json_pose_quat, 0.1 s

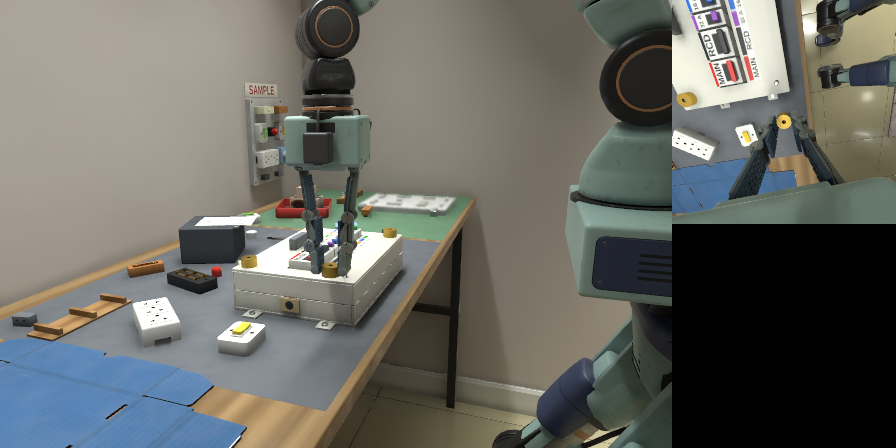R 393 138 896, 0 1 -100, -100 -8 0, 23. Base. Camera 157 722 1093, 35 -91 -23, -93 -36 -2
{"arm": {"position": [0.393, 0.138, 0.896], "rotation": [0.001, -0.735, 0.678, 0.003], "gripper": 0.023}, "base": [0.000, 0.000, 0.000]}

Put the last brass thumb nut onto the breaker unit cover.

{"arm": {"position": [0.393, 0.128, 0.905], "rotation": [0.000, -0.873, 0.487, 0.003], "gripper": 0.012}}
